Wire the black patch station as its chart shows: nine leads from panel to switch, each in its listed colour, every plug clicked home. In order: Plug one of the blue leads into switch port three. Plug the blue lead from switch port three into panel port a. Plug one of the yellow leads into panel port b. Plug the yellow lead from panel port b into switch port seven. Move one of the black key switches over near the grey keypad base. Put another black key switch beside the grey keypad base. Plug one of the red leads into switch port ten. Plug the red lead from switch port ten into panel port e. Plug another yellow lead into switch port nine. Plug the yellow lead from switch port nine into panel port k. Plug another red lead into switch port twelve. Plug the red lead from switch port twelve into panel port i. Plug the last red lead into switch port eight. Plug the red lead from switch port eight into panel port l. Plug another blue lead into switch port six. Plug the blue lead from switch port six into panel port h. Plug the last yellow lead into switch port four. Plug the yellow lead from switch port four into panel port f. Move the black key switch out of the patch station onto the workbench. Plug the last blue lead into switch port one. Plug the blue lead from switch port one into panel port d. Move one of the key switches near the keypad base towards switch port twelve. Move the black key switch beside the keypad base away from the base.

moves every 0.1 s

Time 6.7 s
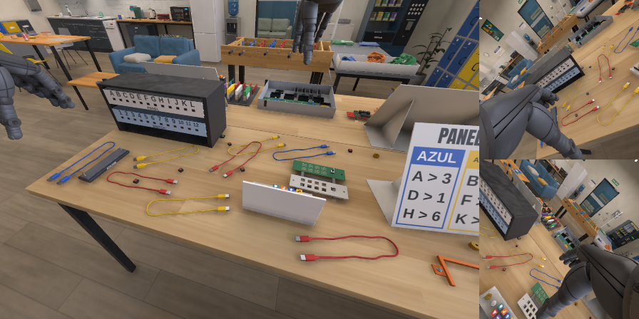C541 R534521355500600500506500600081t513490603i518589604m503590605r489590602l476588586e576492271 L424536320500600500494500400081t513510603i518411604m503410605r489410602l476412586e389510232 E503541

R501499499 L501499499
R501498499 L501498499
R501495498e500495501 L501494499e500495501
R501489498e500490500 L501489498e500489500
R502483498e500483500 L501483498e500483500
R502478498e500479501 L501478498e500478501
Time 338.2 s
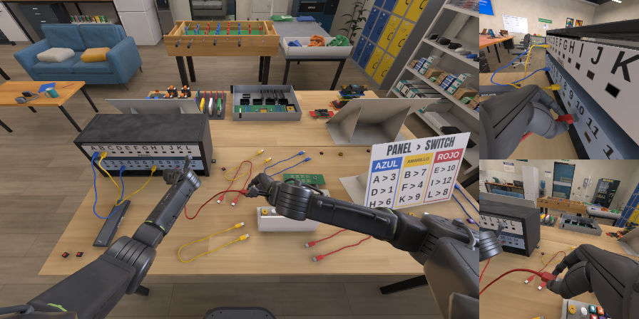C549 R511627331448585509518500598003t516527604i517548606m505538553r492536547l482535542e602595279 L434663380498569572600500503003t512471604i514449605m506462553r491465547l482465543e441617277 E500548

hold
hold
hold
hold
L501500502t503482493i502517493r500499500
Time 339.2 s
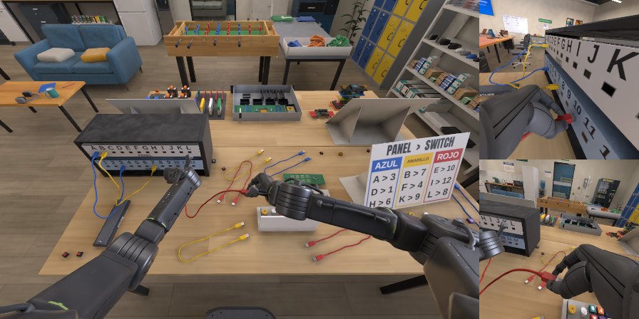C549 R511627331448585509518500598003t516527604i517548606m505538553r492536547l482535542e602595280 L434663381498569572600500503001t511469604i513449605m506462553r491464547l482465543e442616279 E500548

L501499503
L501499503
hold
hold
hold
Lt503485494i503518492
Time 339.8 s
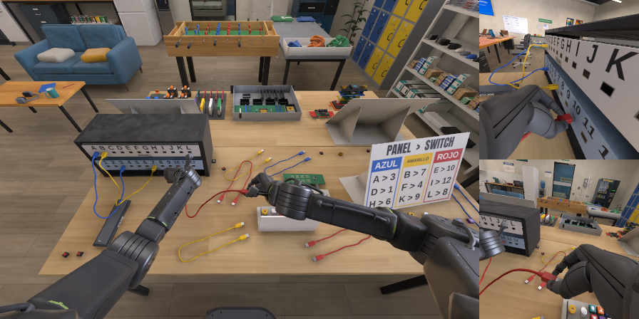C549 R511627331448585509518500598003t516527604i517548606m505538553r492536547l482535542e602595280 L434663382498569572600500503001t511469604i513449605m506462553r491464547l482465543e442615280 E500548

L501499502t503490497i502514495
L501499501t503493498i502511497
Lt503495499i502508498
L500500500t502496499i501507498m500500501
Lt502497499i501506498m500500502r500501501l500500501
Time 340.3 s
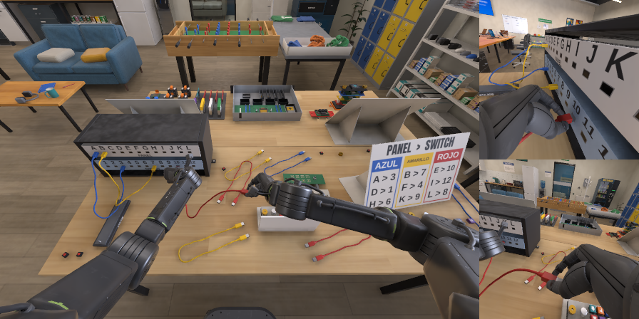C549 R511627331448585509518501598003t516527604i517548606m505538553r492536547l482535542e602595280 L434663381498569572600500503003t512471604i513448605m506462553r491464547l482465543e442615279 E500548

Lt502498500i501505499m500501503r500501502l500501502
L500499499t502499500i501504499m500501503r500501503l501501503
Lt501499500m500501503r500501503
Li500503499m500500503l501501502
Lr500500502
L500499498m499500502r500500502l500500502
Lt500499500
Lm500500502l500500501
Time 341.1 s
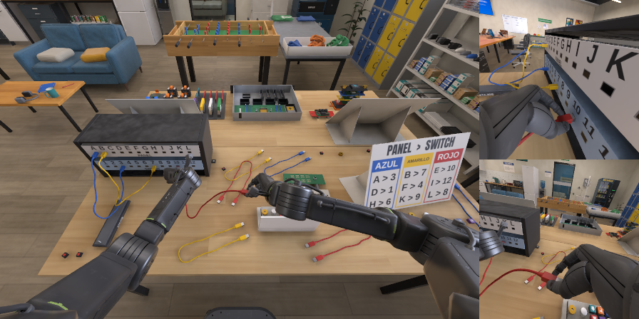C549 R511627331448585509518501598003t516527604i517548606m505538553r492536547l482535542e602595279 L434663381498569572600500502004t512472605i513448605m505464559r492466553l482467548e442616278 E500548

hold
L500500498501501500500i500502500r500500501
L500500497
L500500496502502500500
L499501494502503500500
L499501492503504500500l500500501
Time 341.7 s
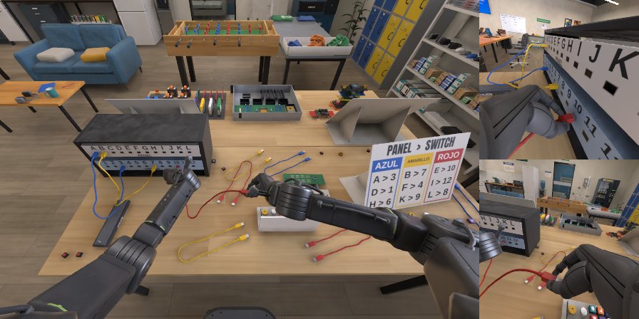C549 R511627330448585509518501598003t516527604i517548606m505538553r492536547l482535542e602595279 L434663380500568573600500500004t513472605i513448606m506464560r492466554l482467548e441617276 E500548

L499501490504505500500
L498502489505505500500
L498502490505506500500
L499501491504506500500t500497499i500503499
L499501493
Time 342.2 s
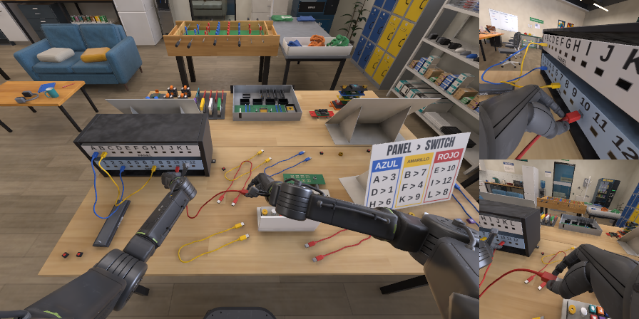C549 R511627331448585509518501598003t516527604i517548606m505538553r492536547l482535542e602595279 L434664376506563577600500492002t513471604i513450605m506463560r492466554l482467549e436620270 E500548

Li500501500
L500500498501500500500t500497500i500503500m500500502r500501502l501500501
hold
L500499499t500497500i501504500
L500499499501501500500t500499500i500501500
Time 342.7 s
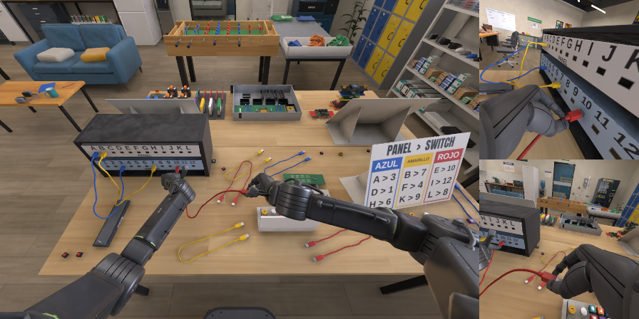C549 R511627331448585509518501598003t516527604i517548606m505538553r492536547l482535542e602595279 L434664376507562578600500491000t513469604i513452605m506464562r492467556l482467550e435620268 E500548

L499499499502503500500t500495498i501506498m500500499r500499499l500500499
L499500500504506499500m500500497r500500497l500500498
L499500502505507499500t500494498
L499500504504505499500m500500497l500500498
L500499507503503500500i501506498m500500497r500500498l500500498
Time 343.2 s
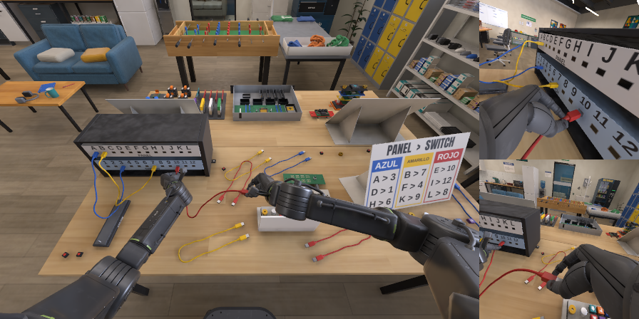C549 R511627331448585509518500598003t516527604i517548606m505538553r492536547l482535542e602595280 L434664376513558580599500484000t512468604i514453605m506463559r492467553l482467548e433621267 E500548

L501499509t501493498i501507498r500500498
L502499511t502491497i502509497m500500497r500500498l500499498
L503500512t503490497i502510497r500500498
L504499513t503488496i502510496m500500498r500500498l501499498
L505499515t503487496i502511496m500500498r500499498l500499498
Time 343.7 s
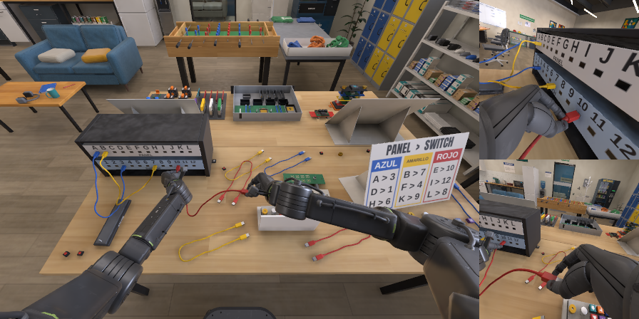C548 R511627331448585509518500598003t516527604i517548606m505538553r492536547l482535542e602595281 L434664380513557581599500484000t511469604i514454605m506463555r492467550l482466545e435620271 E500548

L504500514
L504500516m500499498r500499499
L504500517
hold
Lr500499499l500500499
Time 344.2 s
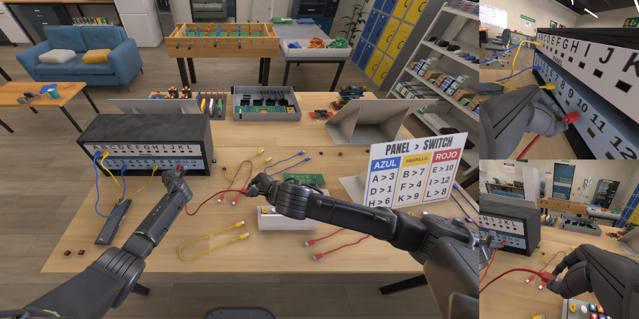C548 R511627332448585510518500598003t517527604i517548606m505538553r492536547l482535542e602596282 L434664382513558581599500484000t511470604i514456604m506462553r492465548l482465543e436619274 E500548

hold
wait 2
R491502511500495500500 L504499511
R480502518500490500500 L503499506
R467501526499484500500e478493525 L503499502e493501495
R458500530499480500500e471489532 L502499499r499499499
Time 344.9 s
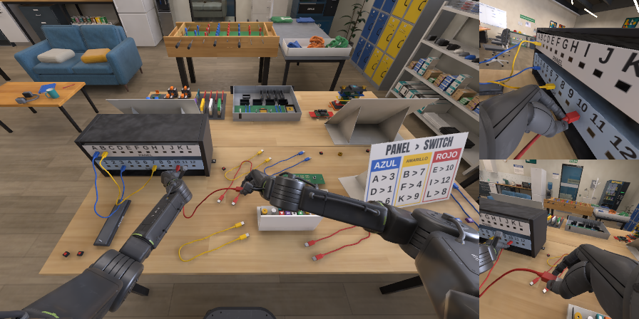C548 R505627335448585504508500600003t517527604i517548606m505538553r492536547l482535542e598595285 L433664380513558581599500484000t511469604i514455605m506462553r492465548l481465543e434620271 E500548

R449498533500475500500e462485538 L503499499t502492497i501505498m500500502r500500501l500500501
R443497535501472500500e454481540 L502498499t502502499i500497499m500502504r500501505l501502505
R441497535501472500500 L502497497t501508500i499490500m500501505l501502504
R444496533501473500500 L501494494t501509500i499490500r500501506l501501505
R450496529501477500500 L499491488i499491501m499500503l500500503
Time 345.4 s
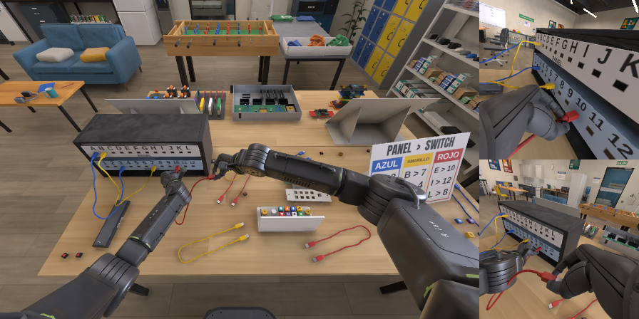C549 R481628348451585483469501595003t516527604i517548606m505538553r492536547l482535542e578587300 L433664377514557581599500483007t512475604i513446605m506463558r492466553l482467547e432620267 E500548

R457496525501480500500 L497488483i499497500l500500503
R464497520501484500500 L496485477m500500502r500500501
R471497516501487501500 L495481472i500501500m500500502
R482497510501492501500 L496477467
R492498504 L496473465500502500500t500504500i500497500m500500502e476501470
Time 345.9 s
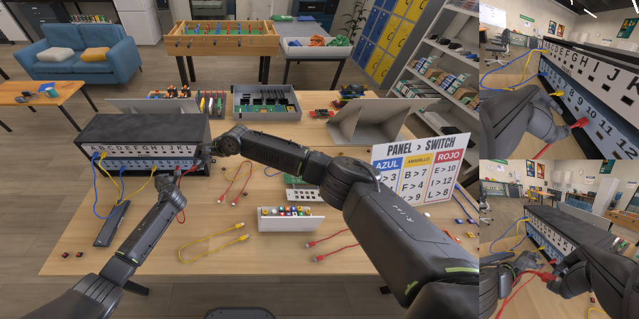C549 R466627357456585472447501585003t516527604i517548606m505538553r492536547l482535542e559582306 L432657367514557581599500483012t512478604i512443605m505464561r492466555l482467550e426622257 E500548

L503469471499509500500i500497500e470495474
L512466479499517500500e464488481
L519462484499525501500
L522459486498530501500
L523457486498532501500
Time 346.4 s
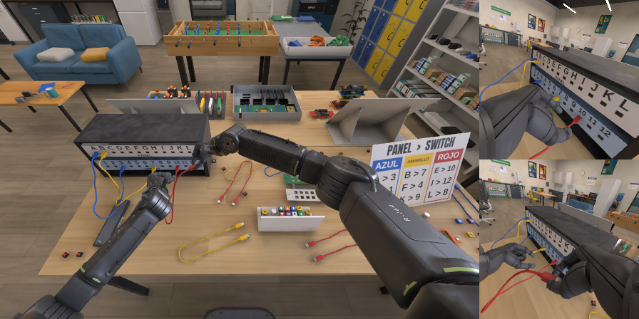C549 R465627358456585472446500584003t516527604i517548606m505538553r492536547l482535542e558582306 L437642358533559573591500459017t512482604i513440605m505464562r492466555l482467550e410617248 E500548

L524457485498532501500
L524459485498530501500e456459506
L522462487498528501500e461459509
L518467489499524501500e468462510
L515472491499521501500e475467510
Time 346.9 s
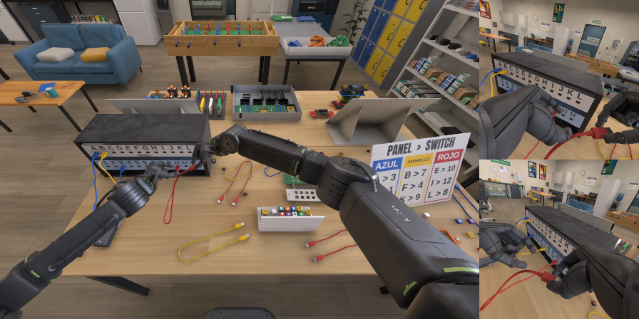C549 R465627358456586472446500584003t516527604i517548606m505538553r492536547l482535542e558582306 L447625352560562551565500424017t512482604i513440605m505464562r492466555l482467550e393601250 E500548

L513476492499517501500e481471509
L511480493500514501500
L508486495500509500500
L504493497500505500500
hold
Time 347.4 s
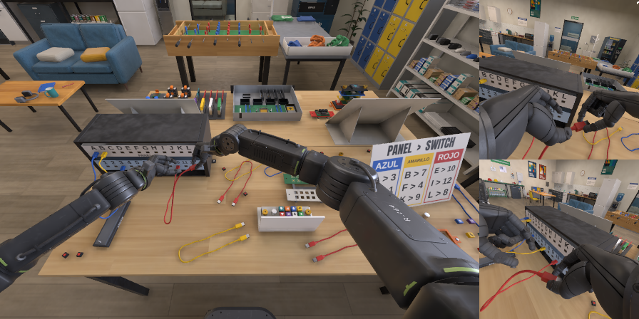C549 R465627358456586472446500584003t516527604i517548606m505538553r492536547l482535542e558582306 L452618349567563539550500413017t512482604i513440605m505464562r492466555l482467550e387592252 E500548

L501499499
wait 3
R502499498 L502499499
L503499499
R502499498
hold
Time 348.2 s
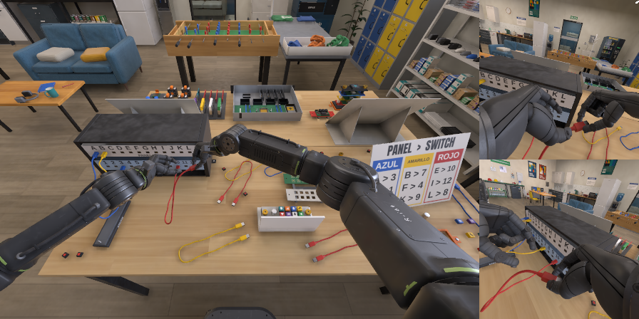C549 R466627358456586472446500584003t516527604i517548606m505538553r492536547l482535542e558582306 L452618349568563539550500413017t512482604i513440605m505464562r492466555l482467550e387592252 E500548

hold
hold
L508506503501501499500
L515513508501501498500
L521519511502502497500
L522520512
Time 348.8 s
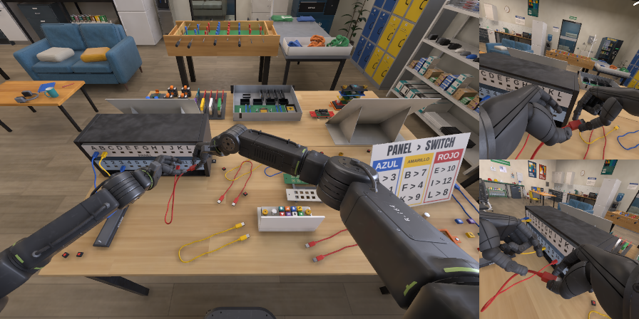C549 R466627358457586472446500584003t516527604i517548606m505538553r492536547l482535542e558582306 L456622351569561538548500413017t512482604i513440605m505464562r492466555l482467550e391597254 E500548

L519518509
L514514506
L508508502
hold
L502500499500500499500
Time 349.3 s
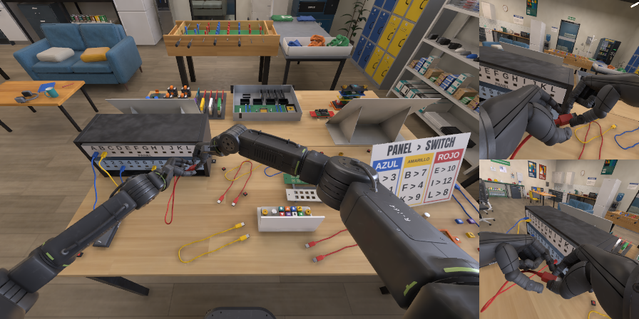C549 R466627357457586472446500584003t516527604i517548606m505538553r492536547l482535542e558582306 L461627354570560538548500412017t512482604i513440605m505464562r492466555l482467550e396603256 E500548

L501499499t500498500i500502500
Lt500496500i500504500
Li500505500
Lt500497500i500505500
Lt500497500i500505500
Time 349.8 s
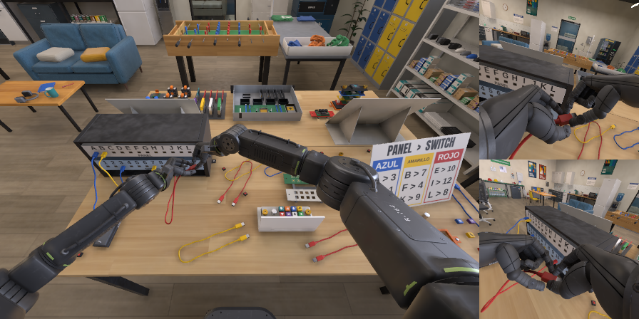C549 R466627357456586472446500584003t516527604i517548606m505538553r492536547l482535542e558582306 L461627354571559538548499412011t513478604i513444605m505464562r492466555l482467550e396603256 E500548

Li500505500
Lt500497501i500499500
Lt500497501i500499500
Lt500496500
Lt500494500
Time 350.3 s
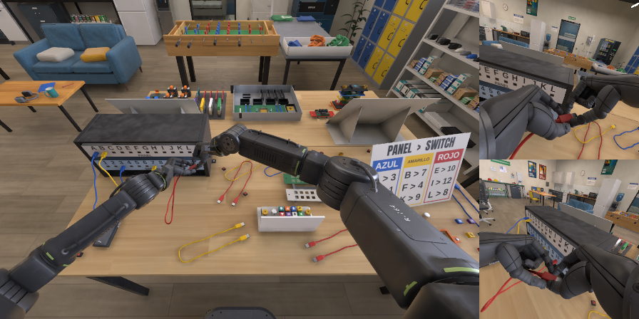C549 R466627358457586472446500584003t516527604i517548606m505538553r492536547l482535542e558582306 L461627354571559538548499412007t513474605i513445606m505464562r492466555l482467550e396603256 E500548

Lt500494500
Lt501496499i501506499
Lt501493497i502511497m500500498r500500498l500500498
Lt501489495i502514496m500500497
Rt501518493i499484493 Lt501487496i502513496r500500497l501500498
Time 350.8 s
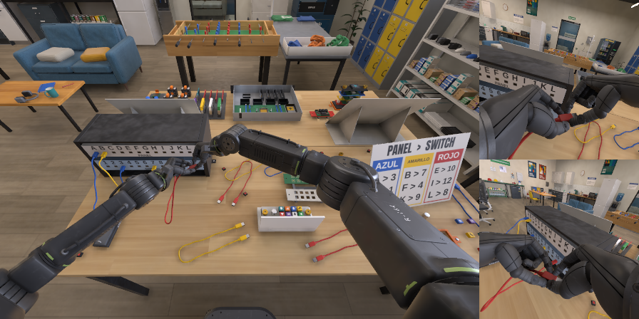C549 R466627358456586472446500584003t517527605i517548606m505538553r492536547l482535542e558582306 L461627354571559538548499412003t513472604i513449605m505464560r492466554l482467549e396603256 E500548

Lt501489497i501509497m500500497l501499498
Ri501486494 Lt501492498i501507498r500500498
Lt501496499i501505499m500500497r500500498l500500498
Lr500500498l500500498
Lr500499498
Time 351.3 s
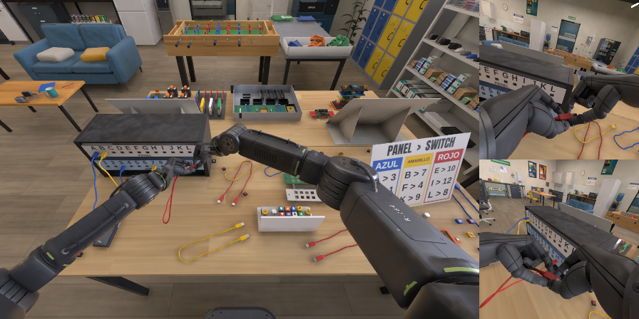C549 R466627357456586472446500584003t517528604i513549606m506538553r492536547l482535542e558582306 L461627354571559538548499412002t513470604i513448606m506463556r492466551l482466546e396603256 E500548

Rt500516494i503484494 Lt500495499
hold
hold
Lt500498499i500503499
Lt500500499i500501500
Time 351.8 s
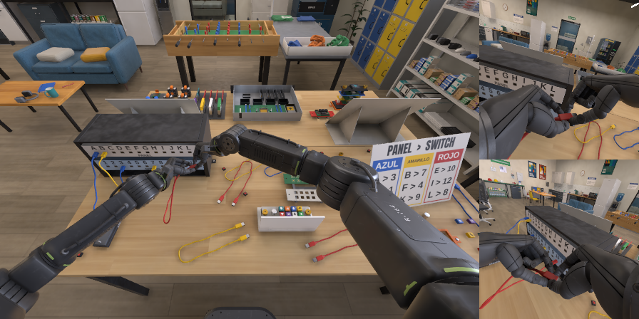C549 R466627357456586472446500584003t516528604i514549606m506538553r492536547l482535542e558582306 L461627354571559538548499412003t513471604i513447606m506463556r492465549l482466545e396603256 E500548

Lt500501500i500499500
Lt500502500i500498500
Rt499515494i503483493 Lt500502500i500498500
Lt500503500i500497500
Lt500508500i500493499m500500502r500500502l500500501
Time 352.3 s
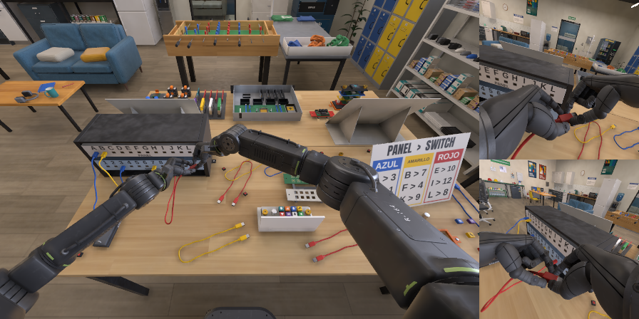C549 R466627358457586472446500584003t514528604i516549606m506538553r492536547l482535542e558582306 L461627354571559538548499412007t513474604i513445606m506463556r492465549l482466545e396603256 E500548

Lt500508500i500493499m500500504r500501504l500501502
Li500493499m500500504l500502503
Li500499500m500500504r500501504
Rt505515495i500482493 L499497498r500500502l500500501
L495492496l500500501
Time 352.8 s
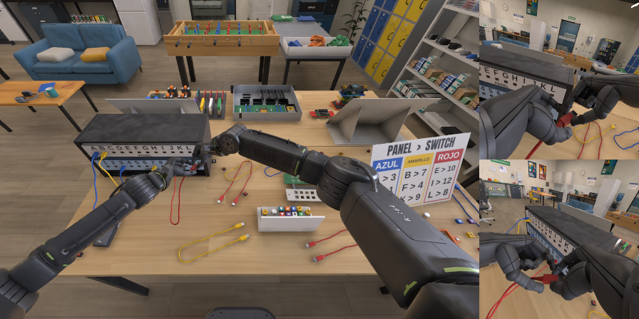C549 R466627357456586472446500584002t512529603i520548606m506538553r492536547l482535542e558582306 L461627354571559538548499412018t513481604i513439605m506464561r492466555l482468548e396602256 E500548

Rt506515495i497482492 L489486492r500500501
Ri492482491 L482480489i499501500l500499502
Rt509514495i494482491 L483480488
Ri502484494 L489487492
hold
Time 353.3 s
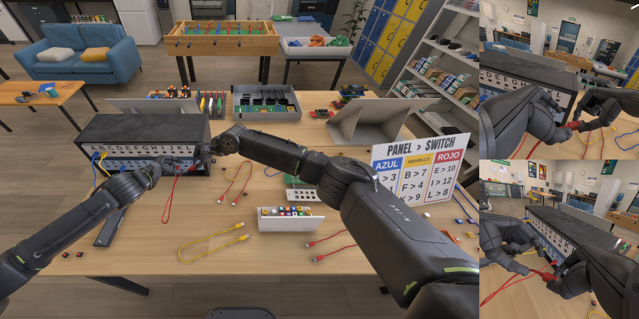C549 R466627358457586472446500584003t518527604i514548606m506538553r492536547l482535542e558582306 L455620351571559538548500412018t513482604i512440605m506464562r492466555l482467550e390596253 E500548

hold
R502499499t499516494i501484493
hold
hold
hold
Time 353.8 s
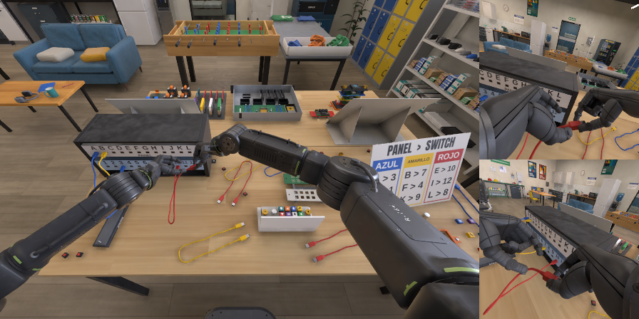C549 R466627357456586472446500584003t518528604i513549606m506538553r492536547l482535542e558582306 L454620351571559538548500412018t513482604i512440605m506464562r492466555l482467550e390596253 E500548

hold
Rt498516494
hold
hold
hold
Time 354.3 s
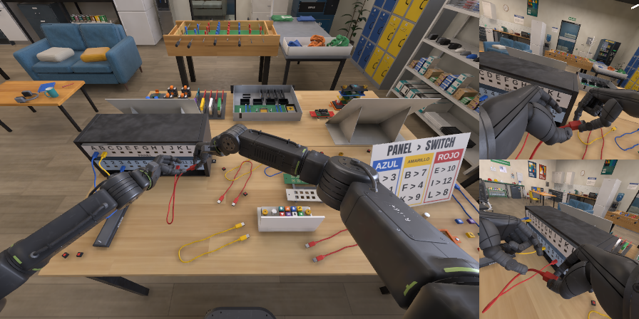C549 R466627357456586472446500584003t517528604i513549606m506538553r492536547l482535542e558582306 L455620351571559538548499412018t513482604i512440605m506464562r492466555l482467550e390596253 E500548

Rt498515494i503483493
L503500500500502501500
L506503504500506502500
L510506508500510502500
L513510511499511502500
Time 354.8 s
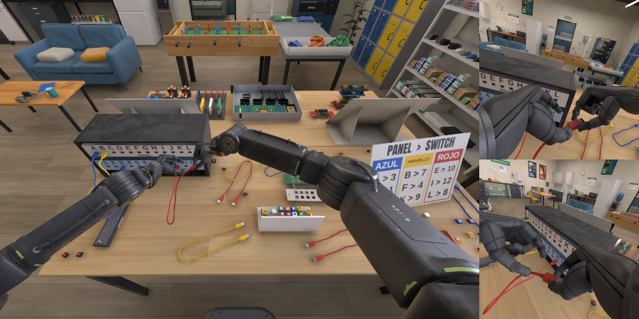C549 R466626358457586472446500584003t514528604i513549606m506538553r492536547l482535542e558582306 L456622352572561534543500409018t513482604i512440605m506464562r492466555l482467550e390595255 E500548

L515511510499510502500
L513511506
L510508502
L506505500
hold
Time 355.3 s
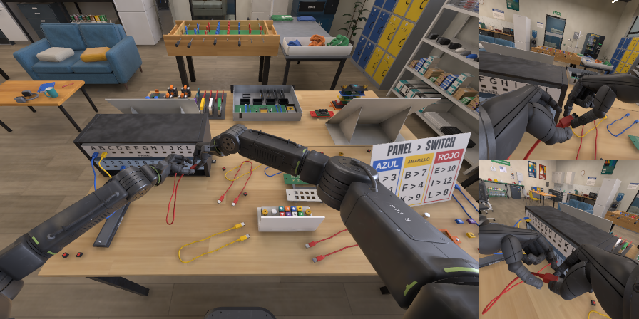C549 R466627357456586472446500584003t514528604i513549606m506538553r492536547l482535542e558582306 L461626355574562527534500406018t513482604i512440605m506464562r492466555l482467550e392596260 E500548

L501500499
Lt500496500i500504500
hold
Lt500496500i501504500
Lt500496500i501504500
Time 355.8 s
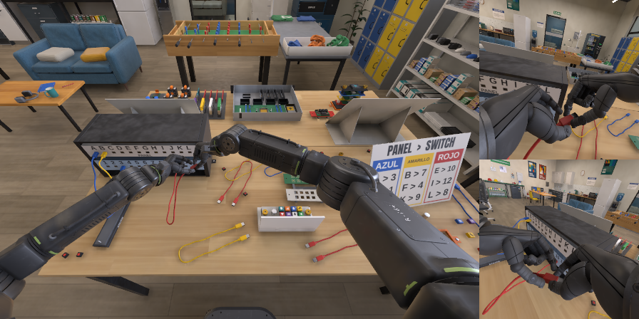C549 R466627357456586472446500584003t514528604i513549606m506538553r492536547l482535542e558582306 L461626355574562527534500406012t513478604i513443605m506464562r492466555l482467550e392596260 E500548

Lt500496500i500504500
Lt500496500i500504500
Rt499515495i503482493 Lt500496500i500504500
Lt499501500i500504500
Lt500497499i500503499
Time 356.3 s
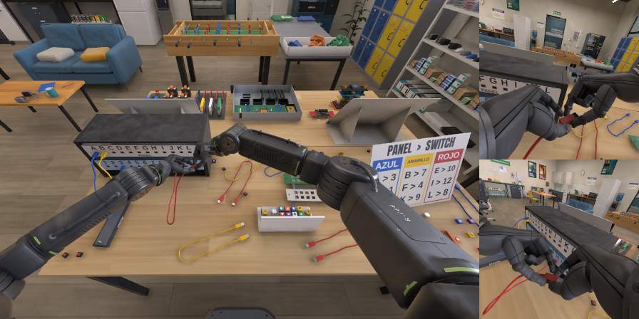C549 R466627357456586472446500584003t513528604i513549606m506538553r492536547l482535542e558582306 L461626355574562527534500406007t513476605i513447606m506464562r492466555l482467550e392596260 E500548

Lt500492498i501506498m500500499r499500498l500500498
Lt501486496i502510496m500500497l501500498
Lr500500497l501500498
Li502509497m500500497l501500498
Lt500491497i501506498m500500497r500500498
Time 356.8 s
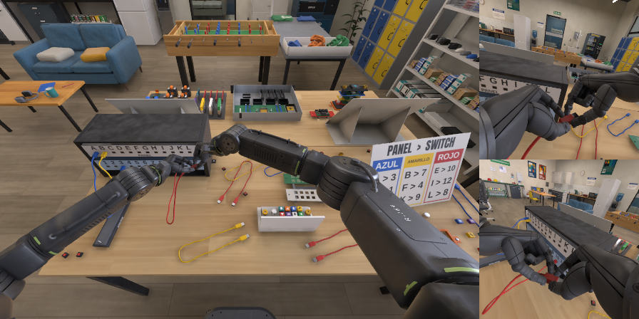C549 R466626358456586472446500584003t513527604i513548606m506538553r492536547l482535542e558582306 L461626355574562527535500406004t513473604i514451604m506463558r492466552l483467547e392596260 E500548

Lt500494499i500503500r500500498l500500498
Lt500493498i500504499m500500497r500500498l500500498
Lt500494498i500503499r500500498
Lt500495498i500502499m500499498r500499498l500499498
Lt500495499m500499500l500499499
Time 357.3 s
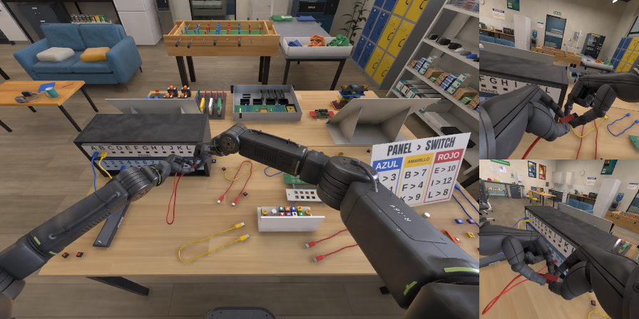C549 R466626358456586472446500584003t513527604i513549606m506538553r492536547l482535542e558582306 L461626355574562527535500406005t513474604i513451604m506463555r492466549l482466545e392596260 E500548

hold
Lr500499500
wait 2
Lt500496499i500501500
Lt500499500i500501500
Lt500501500i500499500
